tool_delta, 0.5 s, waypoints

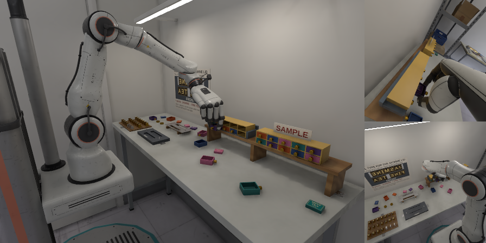R 138 290 917, 10 99 5, 52 -1 -86, 19, tips 22 39 176, 21 95 178, 9 64 89, -14 60 80, -31 60 72. Base. Camera 405, -1 28 96, 100 4 0

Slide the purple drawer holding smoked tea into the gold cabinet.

R506500500500500502485t501508498i501492498m500500500r500500500l501499500
